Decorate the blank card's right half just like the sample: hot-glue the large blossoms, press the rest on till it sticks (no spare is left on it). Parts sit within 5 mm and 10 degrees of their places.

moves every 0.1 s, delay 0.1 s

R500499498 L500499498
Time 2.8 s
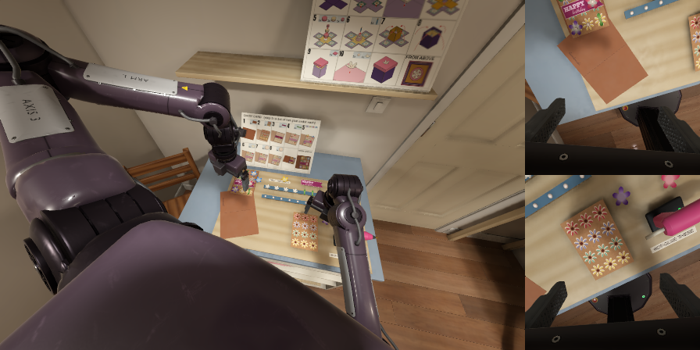C553 R552652312500600500583500445110e551622225 L472627338500600500583500445110e407528319 E534553

B497502506
B489508520
L498499498 B479514537
B471519551
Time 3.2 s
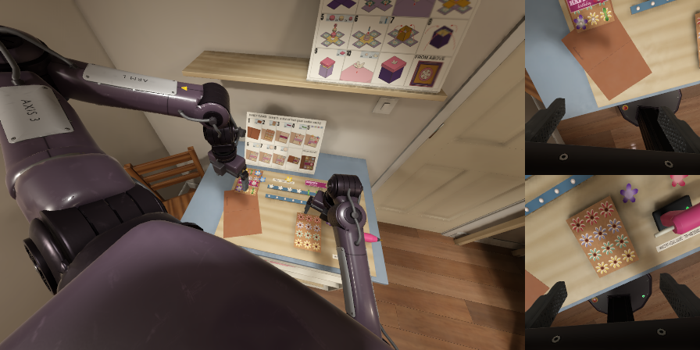C553 R550652312499600499583500445110e547622224 L470627338499600500583501445110e403529317 E534553

B467522559
B466523559
B470520552
R506501500 B478515539
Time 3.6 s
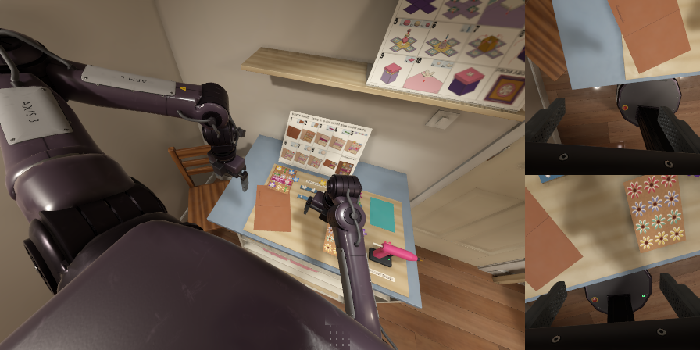C553 R553651312501600500583499445110e554623225 L473627338501600500583499445110e410529318 E534553

B488508522
hold
hold
hold
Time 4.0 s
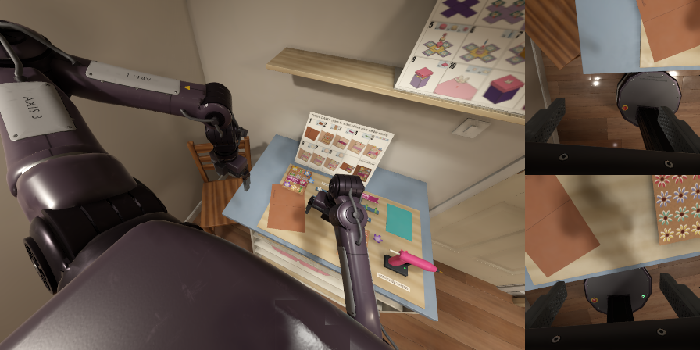C553 R553652312500600500583500445110e551622226 L473627338500600500583500445110e408528320 E534553

hold
hold
hold
hold
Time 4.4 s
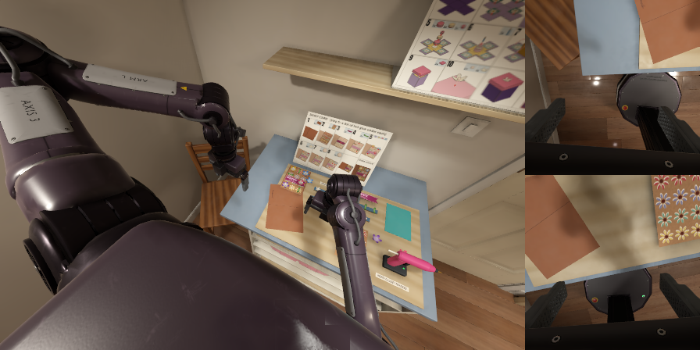C553 R552652312500600500583500445110e551622225 L472627338500600500583500445110e407529318 E534553

hold
hold
hold
E493500
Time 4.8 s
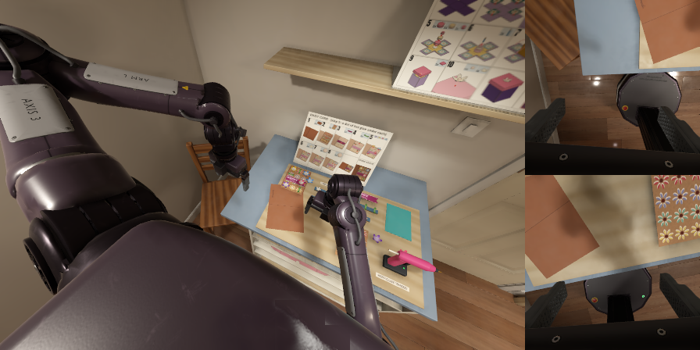C553 R552652312500600499583500445110e551622225 L472627338500600500583500445110e407528319 E534553

E471501
E439502
E406504
E381505
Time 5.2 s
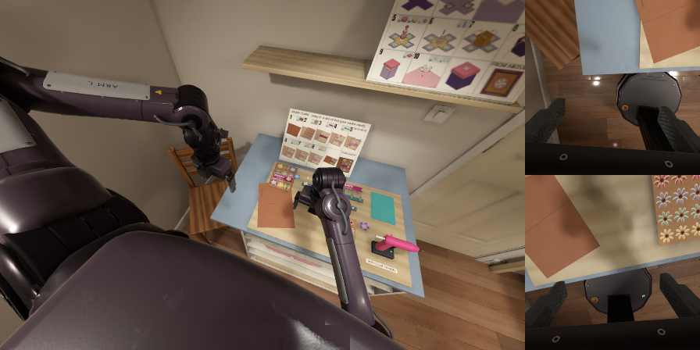C553 R534652322500600500593500464110e551622237 L450627330500600500593500464110e391528297 E521553

E367505
E367505
E381504
E408503
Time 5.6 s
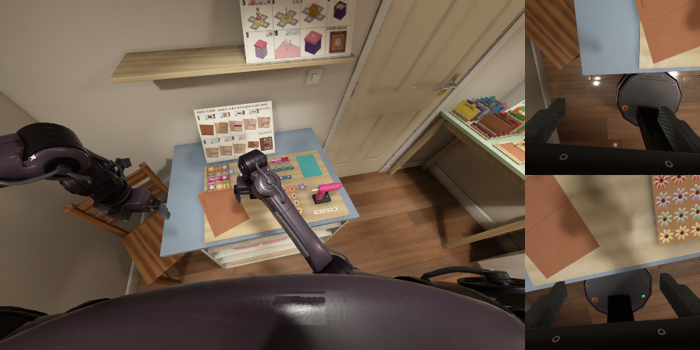C555 R479651326500600500598500520110e540622264 L404627288500600500598500520110e372528228 E489555

E443502
hold
hold
hold
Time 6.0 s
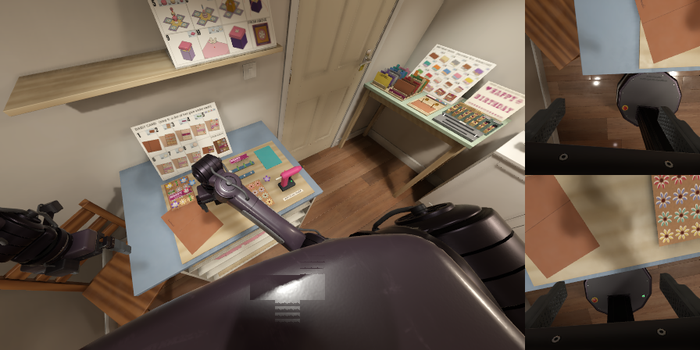C555 R461651321500600500592500538110e533622271 L395626269500600500592500538110e375528204 E478555

hold
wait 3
B499495507
B498486519
B498474533
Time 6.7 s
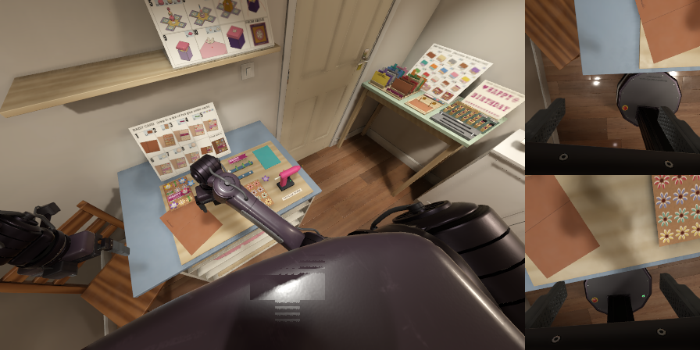C555 R461651321501600500592500539110e533622272 L395627268500600500592500539110e376528203 E477555

B497464545
B496456555
B496450564
B497445569
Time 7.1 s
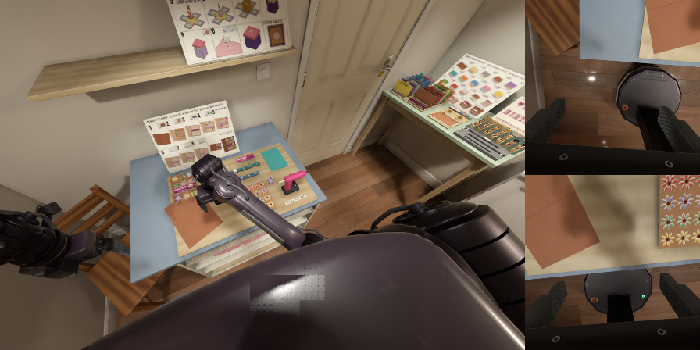C555 R462651321500600500592500539110e535622273 L396626269500600500592500539110e379527202 E477555

B497443572
B497444572
B497447569
B497451563
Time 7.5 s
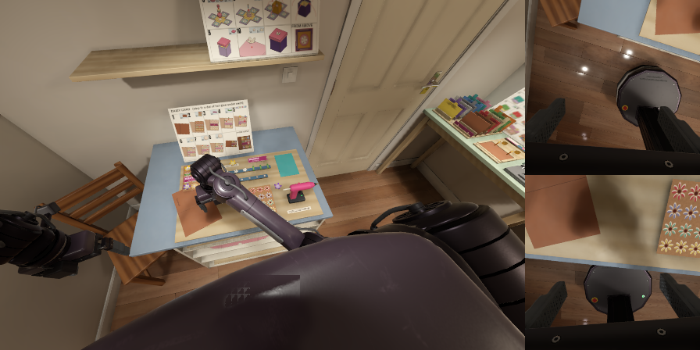C555 R461651321500600500592500539110e533622273 L395626269500600500592500539110e378528201 E477555

B497457555
B497466544
B497476531
B498487517
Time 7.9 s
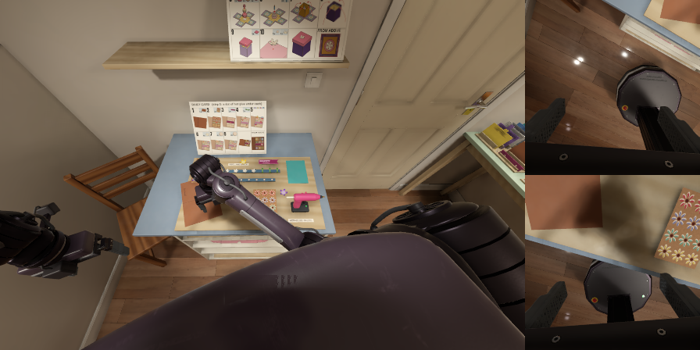C555 R460651321500600500592500539110e531622272 L394626268500600500592500539110e374528203 E477555

hold
hold
hold
hold
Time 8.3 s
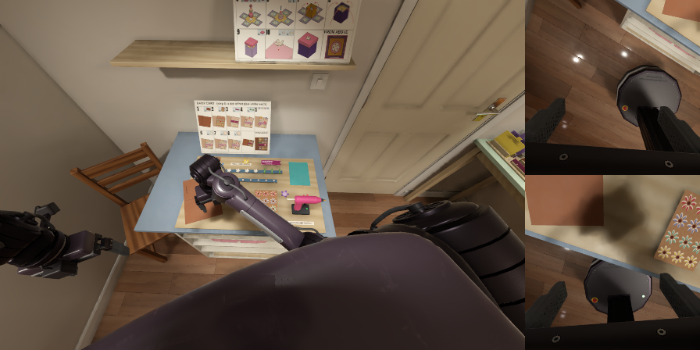C555 R460651321500600500592500539110e532622272 L394626268500600500592500539110e375528203 E477555

hold
hold
hold
hold
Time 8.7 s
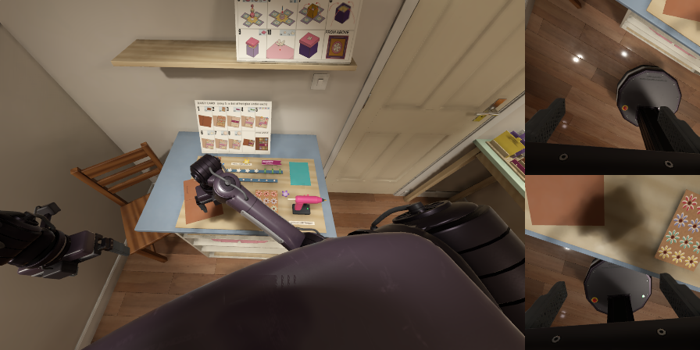C555 R461651321500600500592500539110e533622271 L395626268500600500592500539110e375528203 E477555

hold
hold
hold
R501498503502499501500
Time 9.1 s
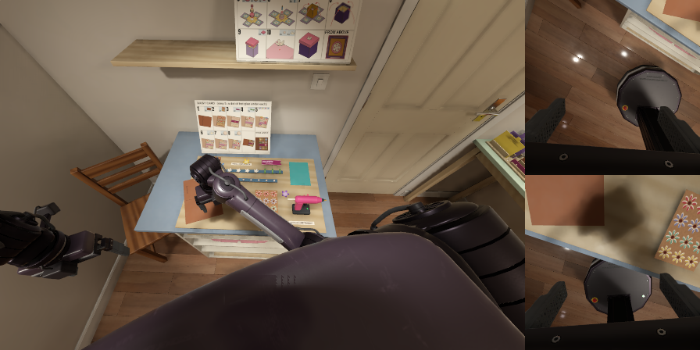C555 R461651321500600500592500539110e533622272 L395627268500600500592500539110e376528203 E477555

R498497509505496502500
R494495516509493502500
R491492522512491503500
R487488528516488504500
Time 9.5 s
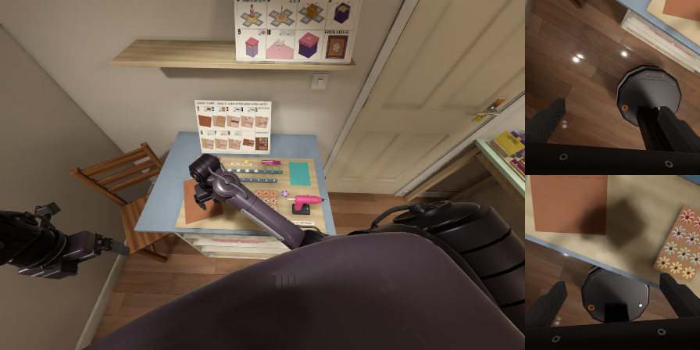C555 R459650325498600507590498544110e533621274 L395626268500600500592500539110e375528204 E477555

R483485532519484505500
R480480535522481505500
R476475536524477505500
R471471534526474504500
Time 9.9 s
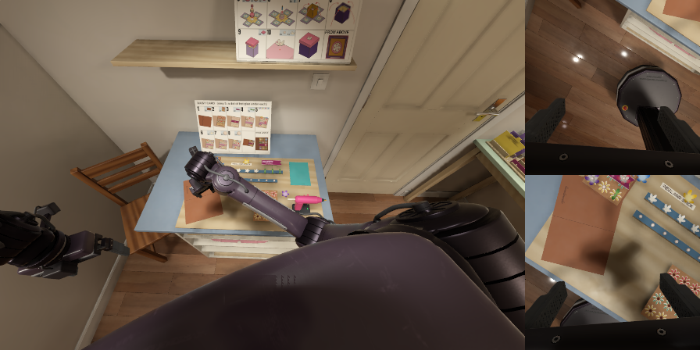C555 R450642341485592537575486565110e538618287 L395626268500600500592500539110e375528203 E477555

R467468529528471503500
R463466522529466502500
R461467513529462499500
R461472501529459495500e508472537
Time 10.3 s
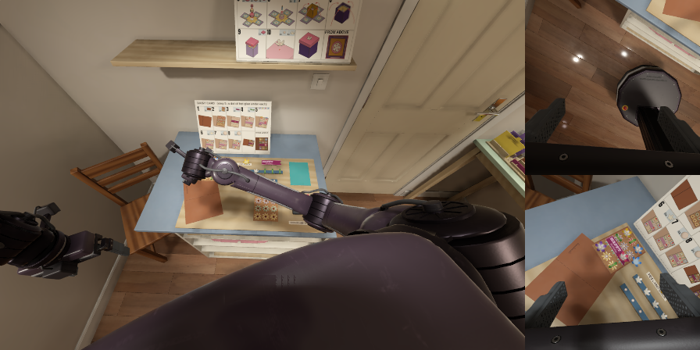C555 R436631352463573557545461580110e542612299 L395626268500600500592500539110e375528203 E477555

R465482490527458492500e507467537
R473495483523459488500e505463535
R484506481520460485500e503461532
R498516483518462482500e503459528
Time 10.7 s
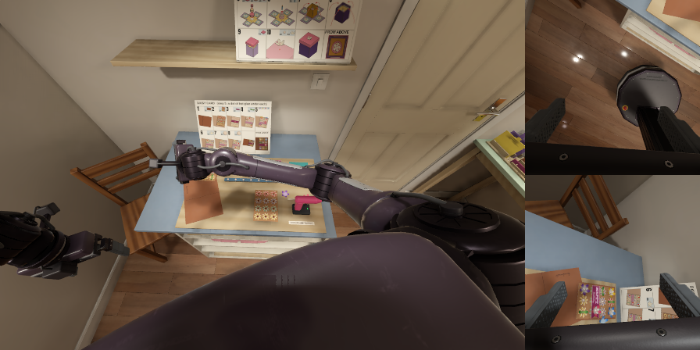C555 R419623348434558548482426564110e546594318 L395626268500600500592500539110e375528203 E477555

R513524489515465479500e503458525
R527527497512468477500e503456522
R541528506508472475500e504456519
R552525514505476475500e505456515
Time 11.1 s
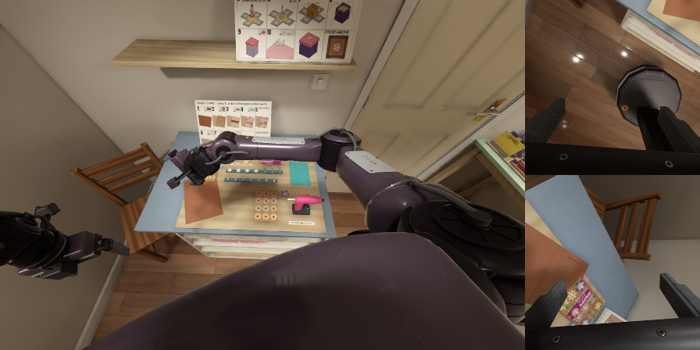C555 R426634345435571527434430526110e548575328 L395626268500600500592500539110e375528203 E477555

R561521520503480475500e507458511
R568514523501485475500e507460508
R571506525499489476500e505461506
R571498524497492478500e506462503
